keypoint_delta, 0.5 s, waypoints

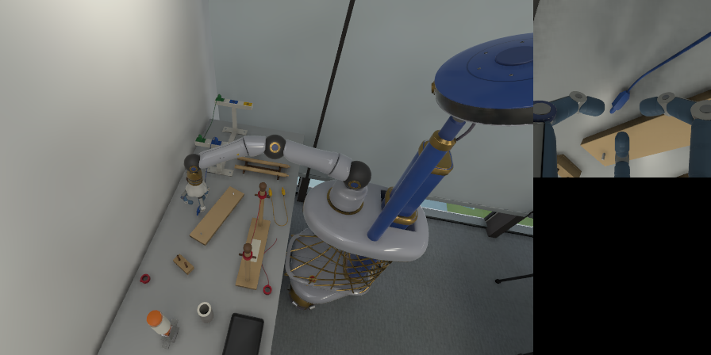R -251 1131 728, -3 99 -12, 100 3 -3, 45, tips 0 -30 133, 26 15 132, -26 15 132. Base. Camera 1175, 4 78 62, 100 -5 0

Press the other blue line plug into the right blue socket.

R501535497506500502497499502t500499501i499500500m500500500 B500500500
